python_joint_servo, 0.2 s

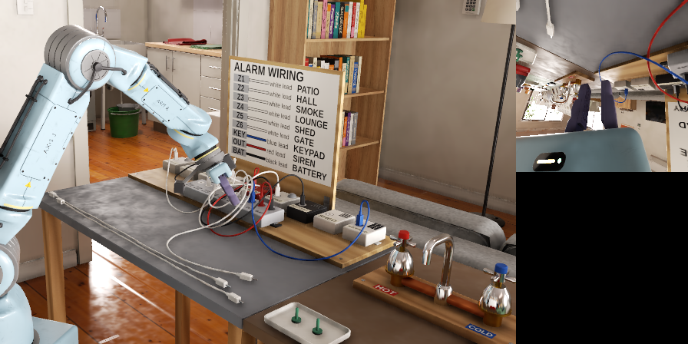R joints 54 22 30 108 -72 58 54, 449 -344 913, 1 -56 -83, 88 41 -26, 17. Torso joints 357. Base. Camera -759 -726 1344, 93 25 -28, 27 -96 4
arm.servo_j([0.950, 0.381, 0.515, 1.878, -1.253, 1.015, 0.943])
arm.gripper.move(0.017)
torso.move(0.357)
base.move(0.000, 0.000, 0.000)

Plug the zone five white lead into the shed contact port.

arm.servo_j([1.005, 0.365, 0.461, 1.927, -1.198, 0.957, 1.172])
